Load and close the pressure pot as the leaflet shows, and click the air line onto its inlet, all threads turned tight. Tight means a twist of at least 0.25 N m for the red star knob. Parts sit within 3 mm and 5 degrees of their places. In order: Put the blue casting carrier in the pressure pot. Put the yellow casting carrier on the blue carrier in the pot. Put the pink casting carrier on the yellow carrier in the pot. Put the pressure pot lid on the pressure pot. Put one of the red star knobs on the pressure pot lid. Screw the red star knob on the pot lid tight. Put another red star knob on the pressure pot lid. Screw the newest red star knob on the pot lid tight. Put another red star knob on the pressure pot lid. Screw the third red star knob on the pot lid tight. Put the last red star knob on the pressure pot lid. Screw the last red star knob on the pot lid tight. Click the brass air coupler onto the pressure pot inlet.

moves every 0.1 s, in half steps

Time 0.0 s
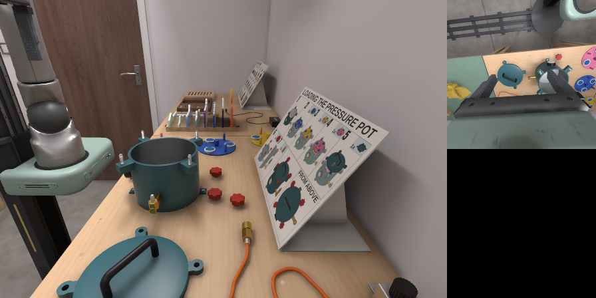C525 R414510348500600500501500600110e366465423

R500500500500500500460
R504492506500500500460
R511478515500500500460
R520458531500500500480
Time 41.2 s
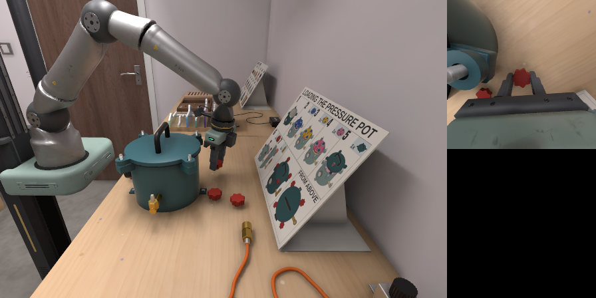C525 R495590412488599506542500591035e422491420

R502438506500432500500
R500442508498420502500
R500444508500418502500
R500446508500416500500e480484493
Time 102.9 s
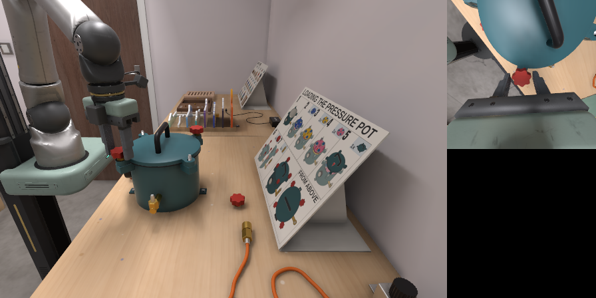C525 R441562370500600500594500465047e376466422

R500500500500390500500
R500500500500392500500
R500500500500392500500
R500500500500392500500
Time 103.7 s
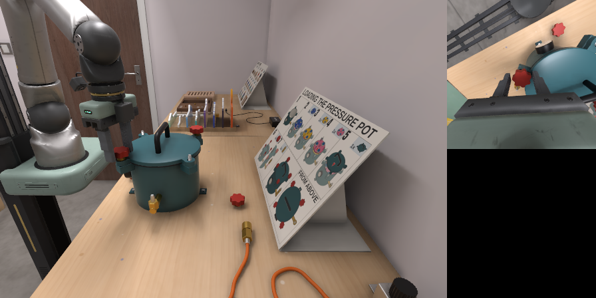C525 R441562370500600500524500597047e375466420

R500500500502392500500
R500500498502392500500
R502500500500392500500
R500500500500392500500
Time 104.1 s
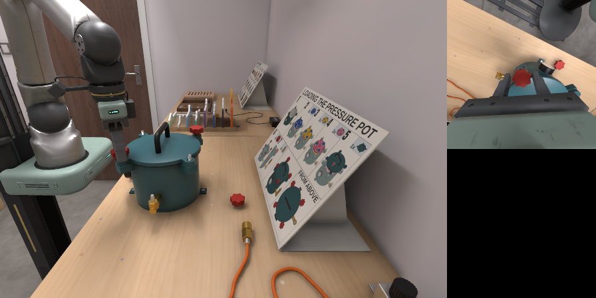C525 R441562370500600500444500583047e374466418

R498500500500392500500
R500500500500392500500
R500500500502396500500
R500500500502414500500
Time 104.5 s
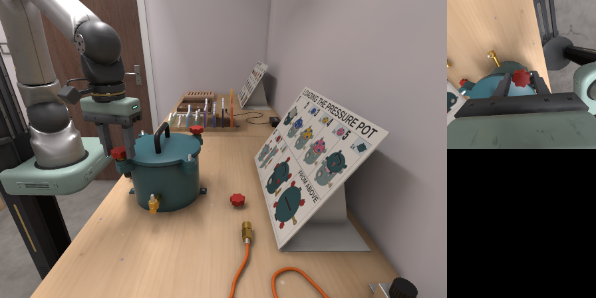C525 R441562370499600500401499515047e374466418

R500500500500438498500
R500500500500468498500
hold
hold
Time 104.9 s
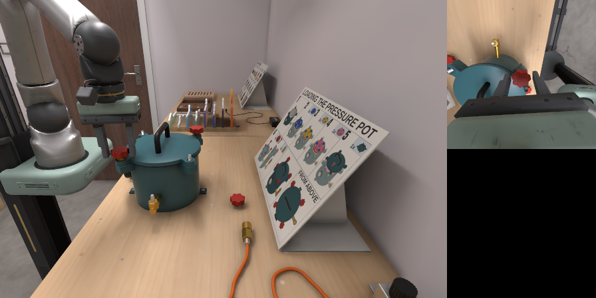C525 R441562370500600500401500485047e373466417

hold
R500500500500500500483
hold
hold
hold
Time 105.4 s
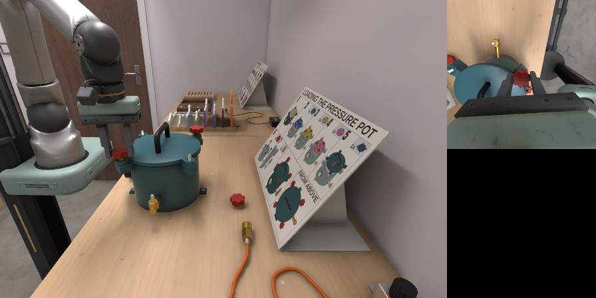C525 R441562370500600500401500485036e373466417

R500500500500504500500
R500500500500524502493
R500500500500548502504
R500500500498576500500
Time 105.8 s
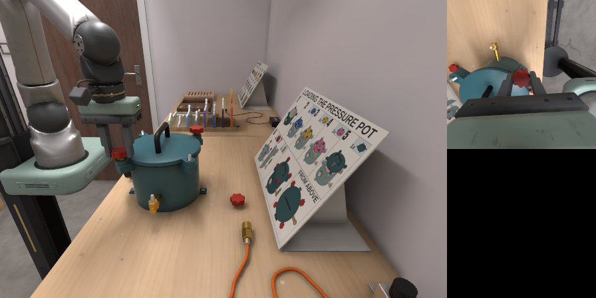C525 R441562370500600500400500504036e374466418

R500500500498598502500
R500500500500608502500
R500500500500610500500
R500500500500610500500
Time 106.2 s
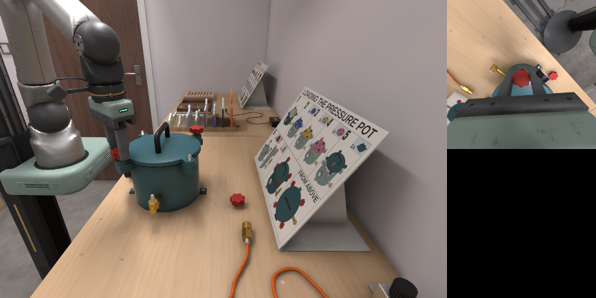C525 R441562370500600500434500575036e374466419

R500498500500608500500
R500498500500608500500
R500498500500610500500
R500498500500610500500
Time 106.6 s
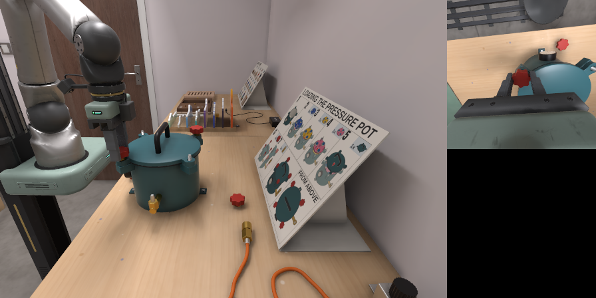C525 R441562371500600500512500599036e375466420

R500498498500610500500
R500498498500610500500
R500498498500610500500e500502496
R500498498500610502500
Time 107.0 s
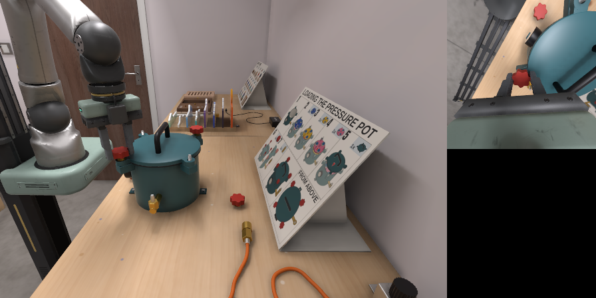C525 R441562371500600500583500556036e375466421

R500498498500610500500
R500498498498608500500
R500498498498608500500
R500498498498610500500
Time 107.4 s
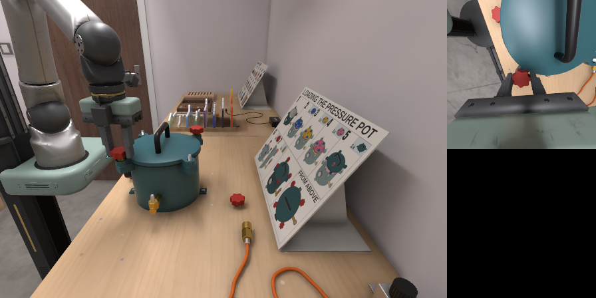C525 R441562371500600500597500476036e376466421

R498498498500610502500
R498498498500610502500
R498498498498606502500
R498498498498590502500
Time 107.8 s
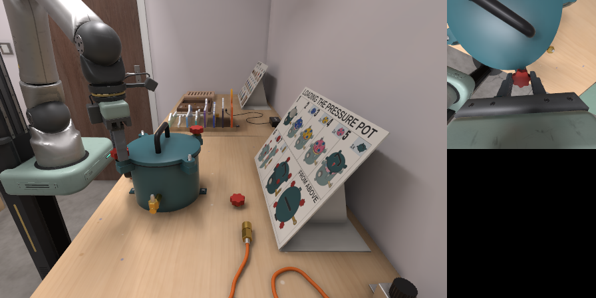C525 R441562371500600500547500412036e377466422

R498498498500572500500
R500498498500558500500
R500498500500548500500
R500498500500538500500
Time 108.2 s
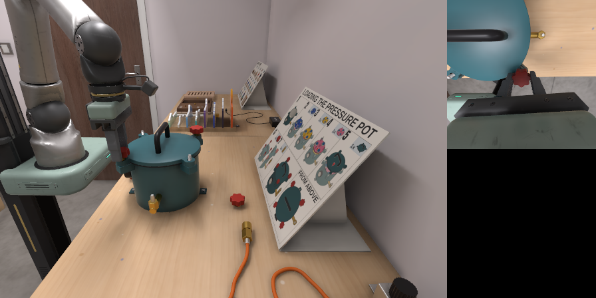C525 R441562370500600500507500400035e377466423

R500498500500528500500
R500498498500516500500
hold
hold
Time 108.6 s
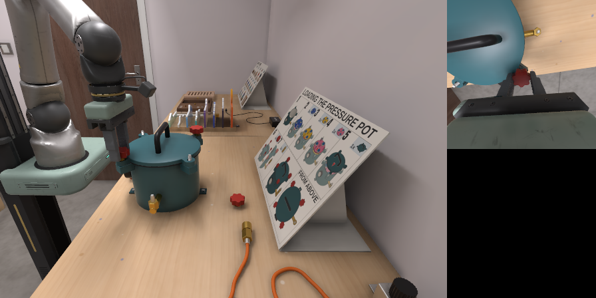C525 R441562370500600500492500400035e377466423

R500498500500504500517
hold
hold
R500500500
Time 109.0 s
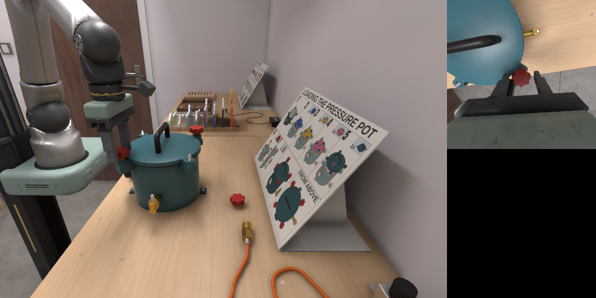C525 R441562370500600500490500400052e377466423

R500490500
R500474502
R499460518496490506500
R498450542489472515500
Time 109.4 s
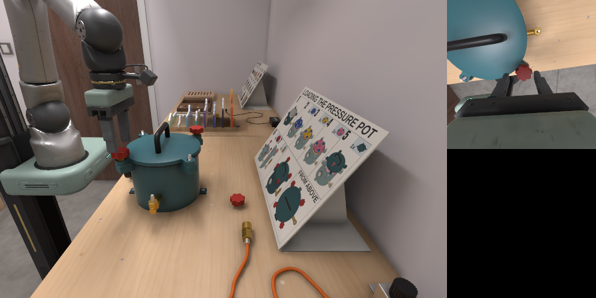C525 R441555373496600498496497400052e375466425

R499454566483454525500
R500466582479440531500
R502482590478434535500
R500492592476434537500
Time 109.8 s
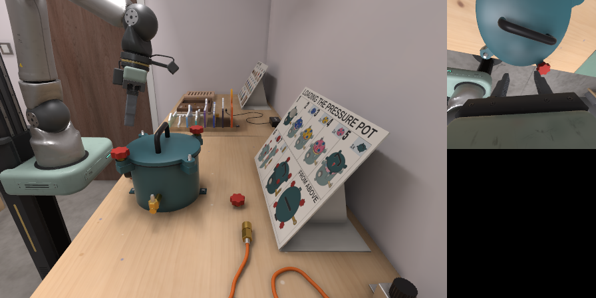C525 R441549392479595475544486411052e372464431

R500508590476434537500
R500524588478434535500
R502538582478436535500
R502550574478436535500
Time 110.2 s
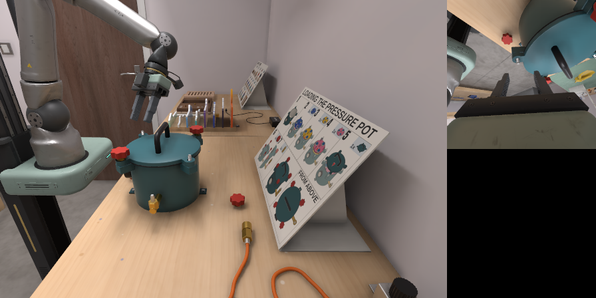C525 R441555411475580446584491447052e376465436

R497560566481444529500
R489572557489464519500e546512508
R482582533494482510500
R474592503498492506500
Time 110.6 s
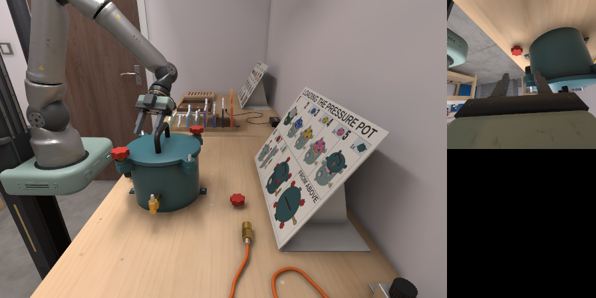C525 R438572420479572434595500470052e386468438

R473592481500496502500
R478584465
R484566465
R489546473
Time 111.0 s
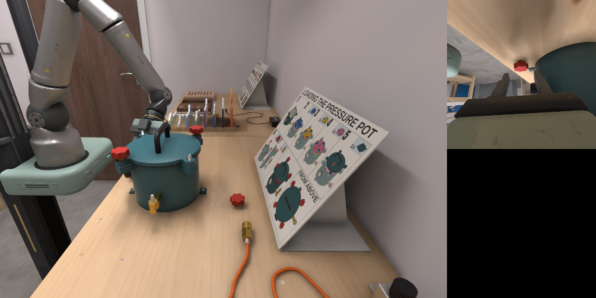C525 R434588414480572433596500471052e397472437

R493526482
R498510492
hold
hold
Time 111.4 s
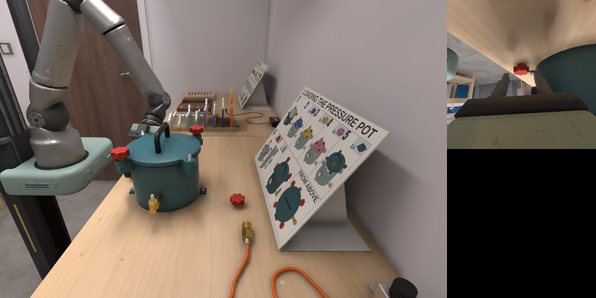C525 R433592412480572434596500471052e399473436

R495512488
R493526474500498500500
R493530470
R491526476
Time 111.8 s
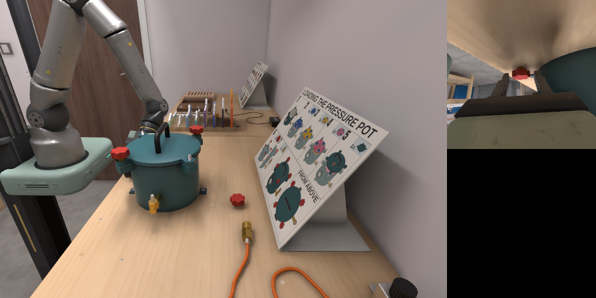C525 R431597407480572433596500472052e402474435

R495516486
hold
hold
hold
R500500500500500500460
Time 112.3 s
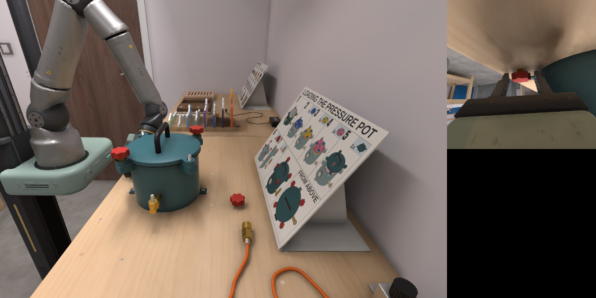C525 R431598406480572433596500472052e403475435

R500500500500500500460
R500500500500500500463
hold
R502494508
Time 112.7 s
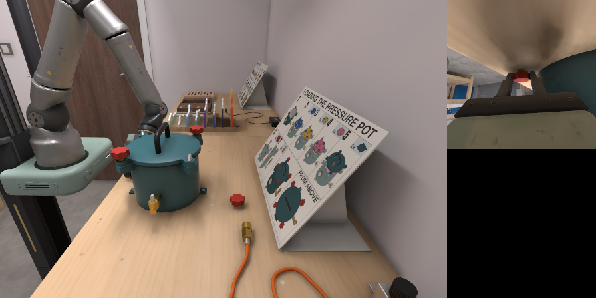C525 R431598406480572433596500472036e403475435

R505482518
R506464532500498500500
R504444546500494500500
R493432552500486500500
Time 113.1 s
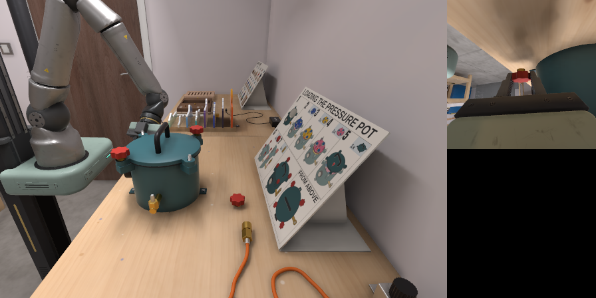C525 R432588414483572433597500476036e396472437

R476426551500474500500
R476420537500462500500
R489412519498456502500
R510412494498456502500
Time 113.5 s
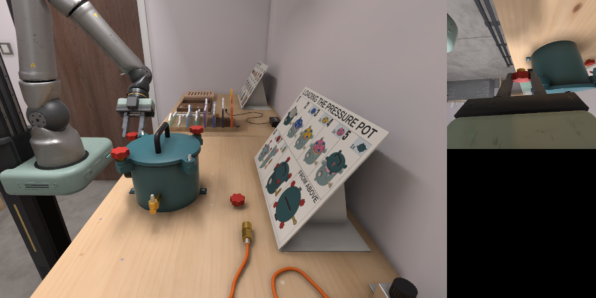C525 R429570421504572431600500506036e370464440

R535420468500456500500
R550434454500458500500
R556444449500460500500
R546466458498470500500
